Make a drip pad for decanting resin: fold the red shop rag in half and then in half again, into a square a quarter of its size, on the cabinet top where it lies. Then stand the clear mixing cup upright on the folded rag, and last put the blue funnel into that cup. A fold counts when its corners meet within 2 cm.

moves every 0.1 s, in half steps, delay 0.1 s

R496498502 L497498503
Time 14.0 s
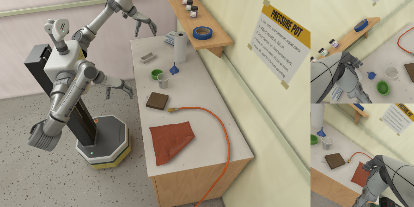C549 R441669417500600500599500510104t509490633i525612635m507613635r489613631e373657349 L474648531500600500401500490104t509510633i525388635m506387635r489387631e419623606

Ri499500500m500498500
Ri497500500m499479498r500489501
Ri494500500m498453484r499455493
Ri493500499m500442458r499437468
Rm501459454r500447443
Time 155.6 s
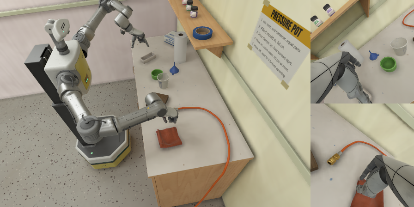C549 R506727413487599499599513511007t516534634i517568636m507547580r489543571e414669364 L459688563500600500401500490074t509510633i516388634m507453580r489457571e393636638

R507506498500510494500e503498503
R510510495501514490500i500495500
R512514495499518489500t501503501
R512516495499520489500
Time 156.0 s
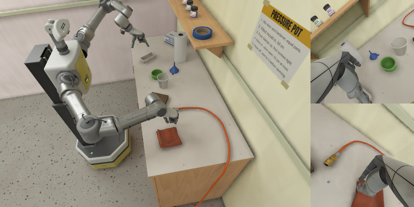C549 R508729412491600500599509505001t516538634i517562636m507547580r489543571e414668364 L459688563500600500401500490074t509510633i516388634m507453580r489457571e393636638

R514516496500520487500t500502499i501496498
R514516496499518486500t500502500i500499500
R514516496498518487500t500499500i500502500
R510514498499514492500i499504501
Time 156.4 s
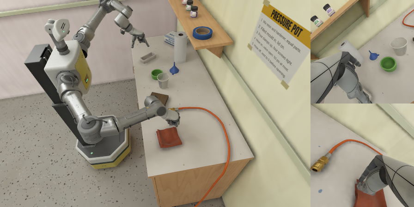C549 R512733411500600500600500491000t517540634i518558635m507547580r489543571e415670364 L459688563500600500401500490074t509510633i516388634m507453580r489457571e393636638

R506516500500510494500t500498500
R501516498
R498514499
R497508500
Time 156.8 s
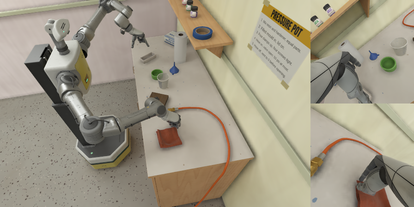C549 R514737410504600499599496483000t517539634i517562636m507547580r489543571e416671365 L459688563500600500401500490074t509510633i516388634m507453580r489457571e393636638

hold
hold
hold
R497502500500500494500
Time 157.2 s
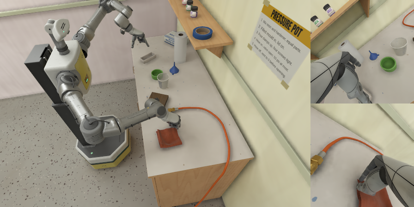C549 R514738410504600499599496483000t516538634i517562636m507547580r489543571e416672365 L459688563500600500401500490074t509510633i516388634m507453580r489457571e393636638

R496506499498500490500
R494506498
R497504500500500497500
hold
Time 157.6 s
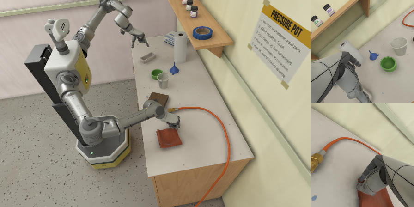C549 R514739410508600498598492484000t517539634i517562636m507547580r489543571e415672364 L459688563500600500401500490074t509510633i516388634m507453580r489457571e393636638

R497502500
hold
Rt500502500i500497500
Rt501505500i501494500
Ri501494500
Rt501504500i501493499
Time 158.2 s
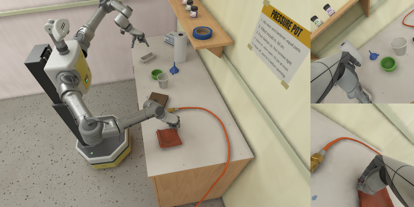C549 R514739410508600498598491484000t517540634i517560636m507547580r489543571e415672364 L459688563500600500401500490074t509510633i516388634m507453580r489457571e393636638

Rt501504500i501493498
Rt501505500
Rt501505500
Rt501507499
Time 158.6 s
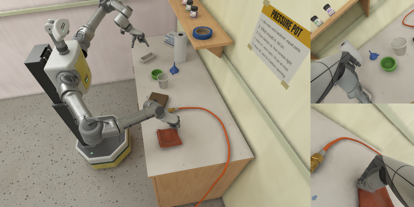C549 R514739410508600498598491484000t517543635i518555635m507547580r489543571e415672364 L459688563500600500401500490074t509510633i516388634m507453580r489457571e393636638

Rt501507498i501495499m500500499r500500499
Rt501511496i501490497m500500497r500500497
Rt502514495i503485495m500500496
Rt501514495r500500497
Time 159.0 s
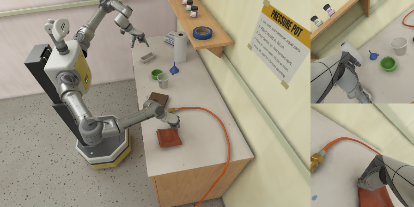C549 R514739410508600498598491484000t517544635i518555636m507547578r489543570e415672364 L459688563500600500401500490074t509510633i516388634m507453580r489457571e393636638

R498504499t502514495i502487495m500500497r500500497
Rt502516495i501486495m500500497r500500497
Rt502516495m500500497r500500497
Rt502517495m500500497r500501497
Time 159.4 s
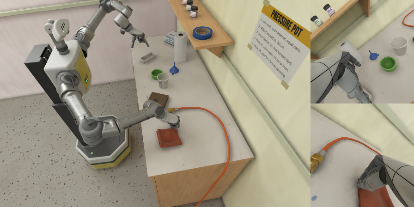C549 R514739410509600499598491484000t517544635i521554636m507547574r489543565e415672364 L459688563500600500401500490074t509510633i516388634m507453580r489457571e393636638

Rt502516495m500500497r500501497
Rt502516494i499486494m500500497r500501497
Rt502516494m500500497
Rt502515495m500501497r500501498
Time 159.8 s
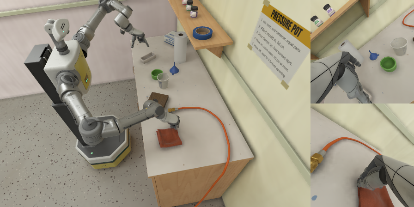C549 R514739410508600499598491484000t518545635i520555636m507547571r489545562e415672364 L459688563500600500401500490074t509510633i516388634m507453580r489457571e393636638

Rt502515495
Rt502519493i503481492r500502499
R497502500t503530487i505471486m500500501r500501501
R497500500t504533484i506468483
R500494500t502523490i504478490m500500504r500499503
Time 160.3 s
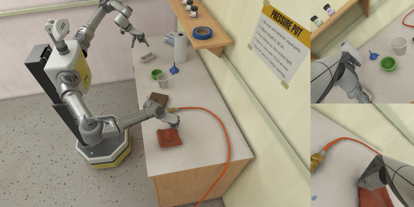C549 R514739410508600498598491484000t518545635i518555636m507548569r489546561e415672364 L459688563500600500401500490074t509510633i516388634m507453580r489457571e393636638

R499486502t501510496i501491496m500499507r500499506
R496472502t499497499i499504500m500498509r500500507
R490460505t499493499i499509500m500500508r500499506
R484452513502496504500t499491499i499510500r500498504
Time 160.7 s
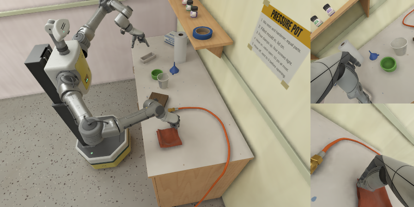C549 R514737410508600498598492483000t517544635i518556636m507547576r489545567e415671364 L459688563500600500401500490074t509510633i516388634m507453580r489457571e393636638

R475450521501494508500t498489500i499511500m500501502r500498503
R471450525501494508500t498489500i499511500
R471452525501494508500t498489500i499511500
R475462521501496508500t498489500i499511500
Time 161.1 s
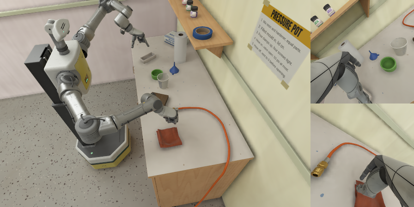C549 R510727413505600499599495486010t516532634i517569635m507547580r489543571e413667363 L459688563500600500401500490074t509510633i516388634m507453580r489457571e393636638

R483472514502498507500t498489500i500511500
R491484508502498504500t498489500i500511500
Rt498491500i500509500
R497498500
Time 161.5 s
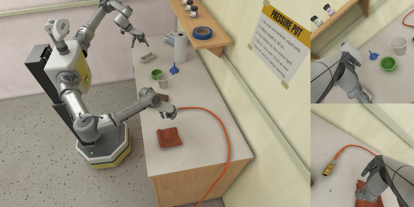C549 R506721417500600500599500489030t513519634i516583635m507547580r489543572e413664363 L459688563500600500401500490074t509510633i516388634m507453580r489457571e393636638

hold
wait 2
Rt500499500i500502500m500500501
Rt499493501i502508501m499501514
Rt498485501i505513502m498512536
